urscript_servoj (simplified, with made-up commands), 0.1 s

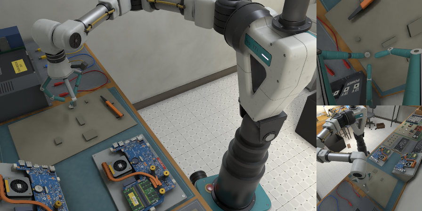R joints 92 56 -89 104 87 -88 0, 607 -305 28, 0 0 -100, 67 75 0, 33, tips 0 -23 168, 20 12 168, -19 11 167. Torso joints 268. Base. Camera 492 487 694, -20 -71 -68, -96 28 0
servoj([1.6053, 0.9741, -1.5596, 1.8188, 1.5172, -1.5327, 0.0038])
rq_move(207)
set_thumb([0.000, -0.023, 0.168])
set_index([0.020, 0.012, 0.168])
set_middle([-0.019, 0.011, 0.167])
set_torso([0.268])
set_base([0.000, 0.000, 0.0000])

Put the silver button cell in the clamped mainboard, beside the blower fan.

servoj([1.5828, 0.9803, -1.5650, 1.8087, 1.4935, -1.5065, -0.0235])
rq_move(208)
set_thumb([0.000, -0.022, 0.167])
set_middle([-0.020, 0.012, 0.168])
set_base([0.000, 0.000, -0.0002])
